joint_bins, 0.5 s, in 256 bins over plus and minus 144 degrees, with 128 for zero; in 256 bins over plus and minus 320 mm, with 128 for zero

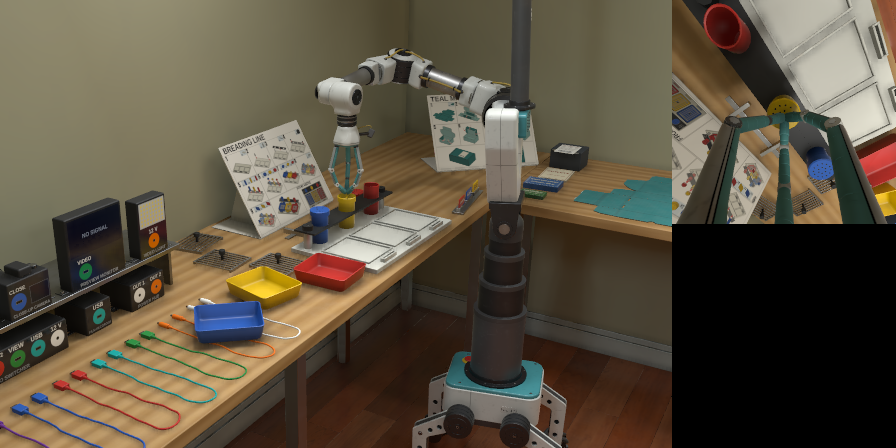R joints 109 17 -101 91 -75 83 150, 484 59 987, 0 0 -100, -19 98 0, 0, tips 0 -3 199, 4 4 200, -5 3 199. Torso joints 327. Base. Camera -186 2384 1794, 27 -89 -35, -96 -29 0

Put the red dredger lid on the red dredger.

130 133 129 130 129 130 125 0 128 125 129 132 130 130 124 130 130 128 128 128 128
